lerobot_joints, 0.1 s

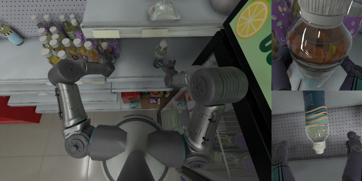R joints 149 -3 11 126 8 42 -95, 428 -121 178, 90 10 -42, -10 100 2, 83, tips 0 -50 96, 8 49 97, -8 49 97. L joints 115 25 29 95 20 55 45, 517 219 109, 91 24 -34, 26 -97 0, 53, tips 0 32 96, 8 -32 97, -8 -32 97. Torso joints 518. Camera 39 5 683, 38 3 -92, 8 -100 0
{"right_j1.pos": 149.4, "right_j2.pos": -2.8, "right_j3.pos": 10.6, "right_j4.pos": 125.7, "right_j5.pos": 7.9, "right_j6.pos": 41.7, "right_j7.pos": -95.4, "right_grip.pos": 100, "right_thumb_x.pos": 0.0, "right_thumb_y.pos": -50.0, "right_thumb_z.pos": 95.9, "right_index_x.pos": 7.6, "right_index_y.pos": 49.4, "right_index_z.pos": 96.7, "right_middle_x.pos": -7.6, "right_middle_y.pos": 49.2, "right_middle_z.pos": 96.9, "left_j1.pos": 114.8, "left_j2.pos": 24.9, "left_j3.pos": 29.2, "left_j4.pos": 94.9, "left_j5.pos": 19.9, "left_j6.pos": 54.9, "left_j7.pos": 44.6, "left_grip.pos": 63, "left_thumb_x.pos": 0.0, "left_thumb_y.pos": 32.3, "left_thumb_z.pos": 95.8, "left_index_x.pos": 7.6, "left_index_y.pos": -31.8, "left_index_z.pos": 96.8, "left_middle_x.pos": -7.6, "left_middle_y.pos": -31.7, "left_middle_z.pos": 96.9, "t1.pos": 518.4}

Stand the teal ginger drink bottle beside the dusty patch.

{"right_j1.pos": 149.4, "right_j2.pos": -2.8, "right_j3.pos": 10.6, "right_j4.pos": 125.8, "right_j5.pos": 7.9, "right_j6.pos": 41.8, "right_j7.pos": -95.4, "right_grip.pos": 100, "right_thumb_x.pos": 0.0, "right_thumb_y.pos": -50.2, "right_thumb_z.pos": 95.8, "right_index_x.pos": 7.6, "right_index_y.pos": 49.1, "right_index_z.pos": 97.2, "right_middle_x.pos": -7.6, "right_middle_y.pos": 49.1, "right_middle_z.pos": 97.2, "left_j1.pos": 115.5, "left_j2.pos": 25.0, "left_j3.pos": 29.2, "left_j4.pos": 95.4, "left_j5.pos": 20.2, "left_j6.pos": 54.9, "left_j7.pos": 44.3, "left_grip.pos": 46, "left_thumb_x.pos": 0.0, "left_thumb_y.pos": 1.5, "left_thumb_z.pos": 87.3, "left_index_x.pos": 7.6, "left_index_y.pos": -5.6, "left_index_z.pos": 91.0, "left_middle_x.pos": -7.6, "left_middle_y.pos": -5.5, "left_middle_z.pos": 91.1, "t1.pos": 518.5}
